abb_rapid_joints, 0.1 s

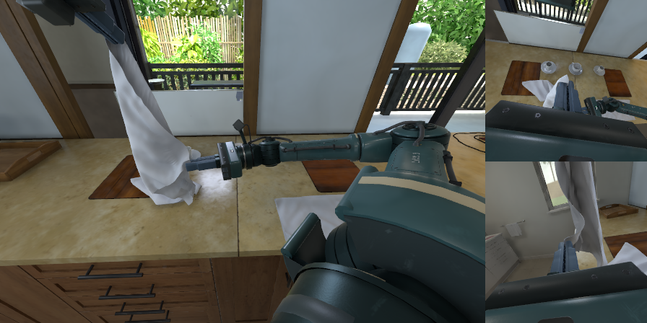R joints 111 93 -127 118 9 30 -111, 445 -259 261, 58 82 -5, 82 -58 -2, 2. L joints 153 -18 -144 54 -162 -43 156, 524 -202 534, 46 -67 -57, -82 -57 1, 2. Torso joints 481. Head -47 34. Camera 90 -66 528, 56 -61 -55, -73 -68 0
T_ROB_R: MoveAbsJ [110.8,92.8,-126.6,117.7,9.3,30.0,-110.8], vmax, fine, tool0;
T_ROB_R: g_MoveTo 1.7;
T_ROB_L: MoveAbsJ [153.4,-17.5,-144.4,54.1,-162.0,-42.5,155.8], vmax, fine, tool0;
T_ROB_L: g_MoveTo 1.5;
Set_torso [481.0];
Set_head [-47.3,33.7];

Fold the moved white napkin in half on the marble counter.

T_ROB_R: MoveAbsJ [98.6,98.9,-104.9,120.3,-11.5,28.0,-84.7], vmax, fine, tool0;
T_ROB_R: g_MoveTo 0.1;
T_ROB_L: MoveAbsJ [153.3,-12.1,-142.6,64.2,-160.0,-37.3,147.0], vmax, fine, tool0;
T_ROB_L: g_MoveTo 0.0;
